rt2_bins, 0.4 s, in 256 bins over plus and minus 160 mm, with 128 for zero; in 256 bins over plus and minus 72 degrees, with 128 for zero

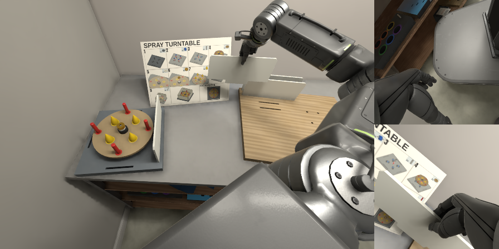R 487 -548 1056, 1 -1 -100, 79 -61 1, 0, tips 13 33 104, 21 45 105, 6 45 105, -9 35 47, -18 35 43. L 110 257 432, -30 35 -88, -57 68 47, 81, tips 13 10 103, 18 -89 104, 3 -90 105, -11 -90 102, -24 -88 86. Base. Head -32 52. Camera 115 -42 1376, 52 -33 -79, -53 -85 0

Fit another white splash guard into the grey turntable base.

0 169 193 137 128 127 131 255 128 128 128 128 128 128 128 128 128 128 128 128 128 128 128 128 128 128 128 128 128 0 128 128 128 128 128 128 128 128 128 128 128 128 128 128 128 128 128 128 128 128
